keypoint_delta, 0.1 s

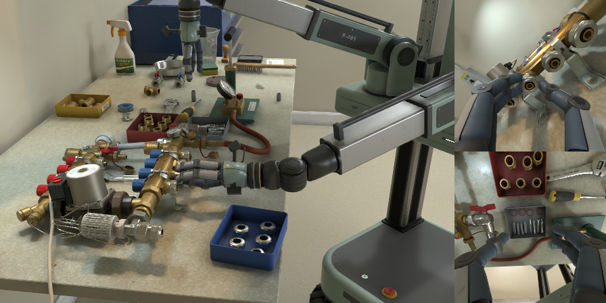R -105 409 1390, 1 100 0, 14 0 99, 70, tips 0 -44 144, 12 43 145, -12 43 145. L -105 534 985, -99 8 11, 13 75 65, 24, tips 0 21 145, 12 -20 146, -12 -19 146. Camera 1361, 0 43 90, 100 1 0

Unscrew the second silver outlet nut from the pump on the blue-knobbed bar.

R500500500501500504500500495t500500500i500500500m500500500 L500500499498488491502508510t500499500i500500501m500499500
